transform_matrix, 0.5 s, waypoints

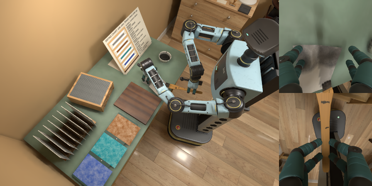R 211 33 865, -20 2 -98, -10 -99 0, 11, tips 19 -13 131, 19 14 131, -19 14 130, -19 -13 131. L 526 -20 853, -11 -31 -94, -31 -89 33, 100, tips 19 58 131, 19 -58 131, -19 -58 131, -19 58 131. Base. Camera 475 648 1853, 8 -45 -89, -97 -25 4
right matrix: 0.975 -0.100 -0.197 0.211 -0.098 -0.995 0.020 0.033 -0.198 0.000 -0.980 0.865; gripper: 0.011; thumb: 0.019 -0.013 0.131; index: 0.019 0.014 0.131; middle: -0.019 0.014 0.130; ring: -0.019 -0.013 0.131
left matrix: 0.944 -0.311 -0.109 0.526 -0.329 -0.892 -0.310 -0.020 -0.001 0.328 -0.945 0.853; gripper: 0.100; thumb: 0.019 0.058 0.131; index: 0.019 -0.058 0.131; middle: -0.019 -0.058 0.131; ring: -0.019 0.058 0.131
base: 0.000 0.000 0.000

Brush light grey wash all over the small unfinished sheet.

right matrix: 0.971 -0.099 -0.219 0.192 -0.098 -0.995 0.016 0.040 -0.220 0.006 -0.975 0.867; gripper: 0.000; thumb: 0.019 0.011 0.119; index: 0.019 -0.023 0.106; middle: -0.018 -0.022 0.105; ring: -0.018 0.022 0.107
left matrix: 0.945 -0.309 -0.111 0.526 -0.328 -0.887 -0.325 -0.020 0.002 0.344 -0.939 0.848; gripper: 0.101; thumb: 0.019 0.059 0.131; index: 0.019 -0.060 0.131; middle: -0.019 -0.060 0.130; ring: -0.019 0.059 0.131
